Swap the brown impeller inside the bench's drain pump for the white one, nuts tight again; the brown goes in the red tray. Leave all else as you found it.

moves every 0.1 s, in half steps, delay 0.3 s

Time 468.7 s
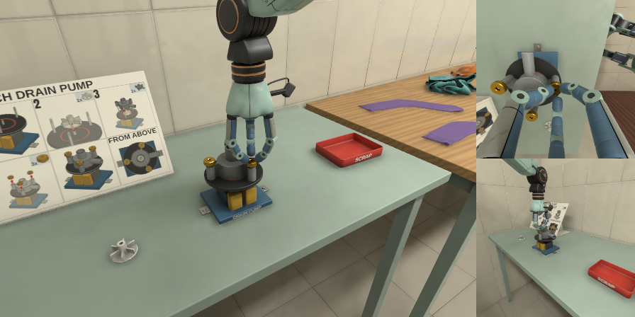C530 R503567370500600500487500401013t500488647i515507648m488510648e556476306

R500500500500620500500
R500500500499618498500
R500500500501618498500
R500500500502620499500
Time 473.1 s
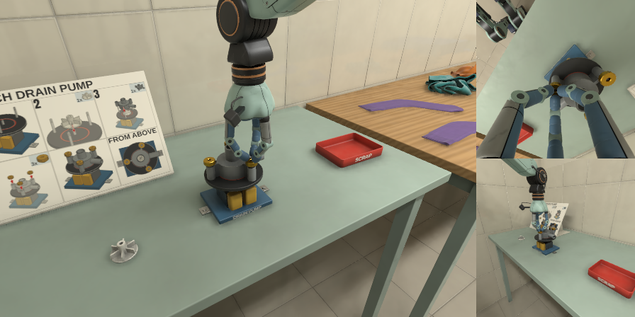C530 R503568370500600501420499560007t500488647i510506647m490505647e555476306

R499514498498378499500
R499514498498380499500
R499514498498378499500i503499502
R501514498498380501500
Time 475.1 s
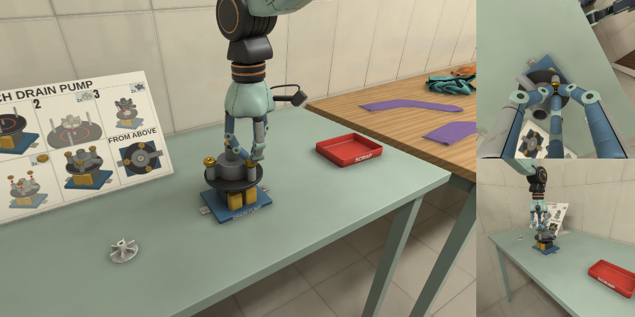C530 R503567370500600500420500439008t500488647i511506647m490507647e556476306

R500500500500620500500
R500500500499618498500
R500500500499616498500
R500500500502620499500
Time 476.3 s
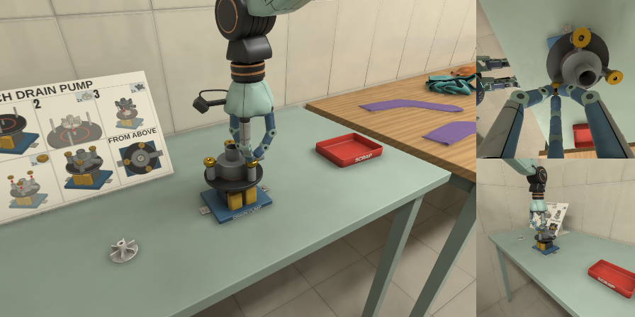C530 R503567370500600499545500589008t500488647i511506647m490506646e555476306

R500500500502618499500
R500500500502620499500
R500500500502620499500
R500500500500610500500
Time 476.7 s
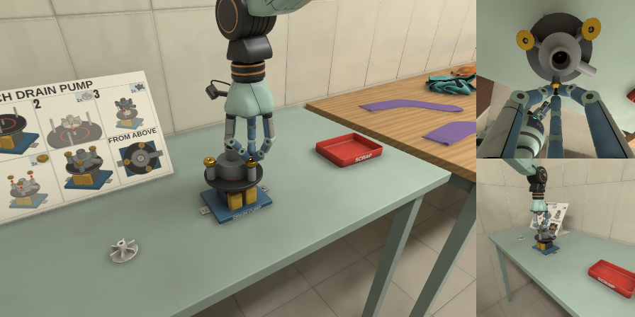C530 R503567370500600500598500521008t500488647i511506647m490506646e555476306

R500500500500570500500
hold
hold
hold
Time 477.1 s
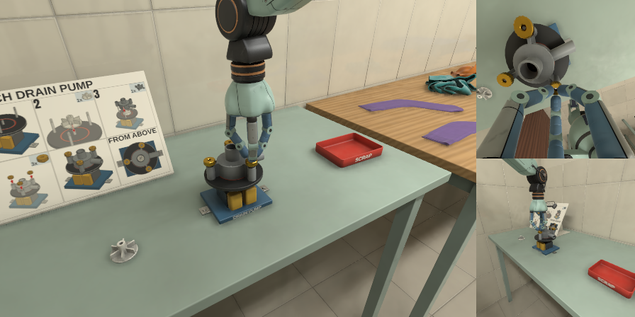C530 R503567370500600500582500442008t500488647i511506647m490506646e555476306

R500512500500500500500
R500520500500492500500
R500514500500450500500
R498514501500406500500m500500501
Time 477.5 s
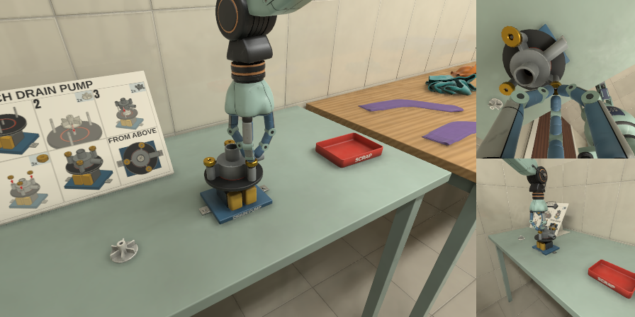C530 R503567370500600500579500439008t500488647i511506647m490506646e555476306

R498514501498386501500
R498514501498378501500
R498514501498378501500
R498514501498380501500i501500502m500501502
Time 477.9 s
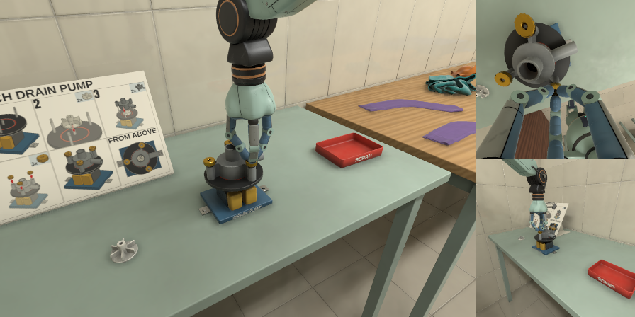C530 R503568370500600501598500480007t500488647i510506646m490506646e555476306

R498514501498380501500i502500502
R498514499498378501500
R498514499498378501500
R498514499498380499500m500502501
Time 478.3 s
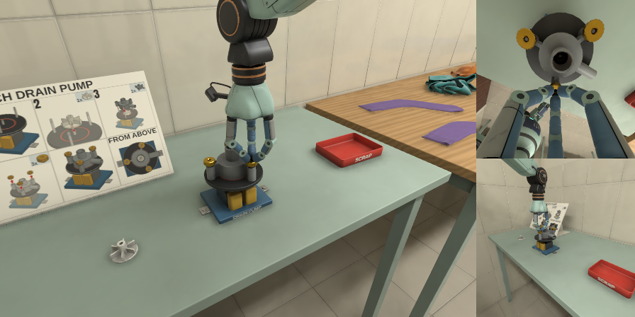C530 R503568370500600500577500564007t500488647i509506646m490505646e555476306

R498514499498380499500
R498514499498378501500
R499514498498378501500i503500502
R499514498498382499500i503501502m500503502
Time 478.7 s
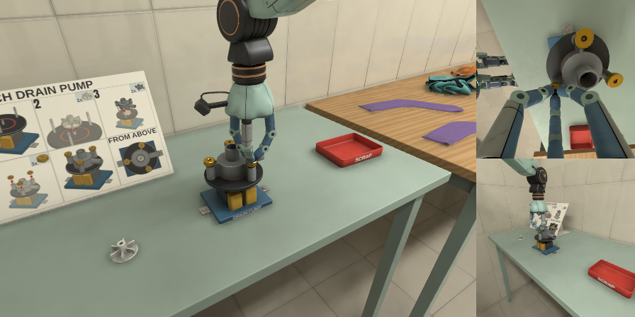C530 R503568370500600501497499600007t500488647i509506646m490505646e555476306

R499514498498382499500
R499514498498382499500i504501502
R499514498498378499500m499504502
R499514498498380499500
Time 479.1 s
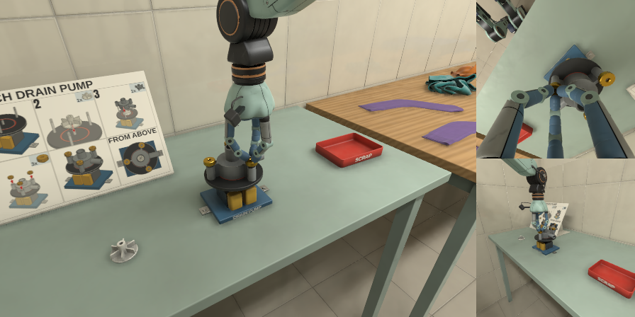C530 R503567370500600501420499560007t500488647i509506646m490505646e556476306

R499514498498378499500
R499514498498378499500m499505502
R502514499498380499500
R502514499499380498500
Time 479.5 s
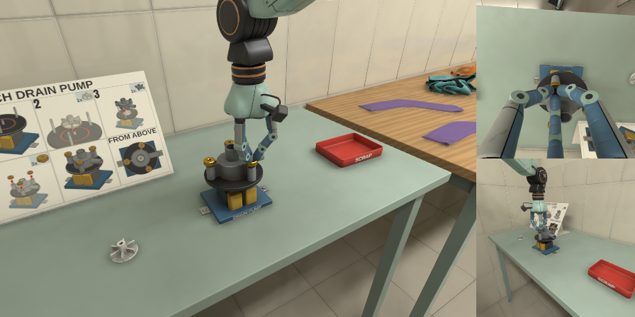C530 R503567370499600501403499475007t500488647i510505647m490505647e555476306

R502514499499378498500i504502502m498506502
R500514500499380498500m497505501
R500514500498380499500
R500512500498388499500
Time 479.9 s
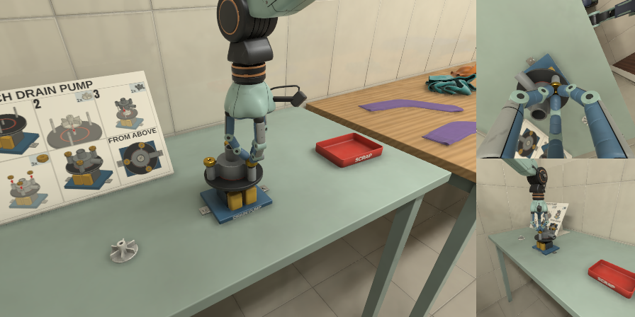C530 R503567370499600500459500409007t500488647i510506647m491505647e555476306

R500504500500428500500i504501502m497505502
R500494500500480500500
R500494500500544500500i504500502m498503502
R500496500500594500500i500499500m501497500
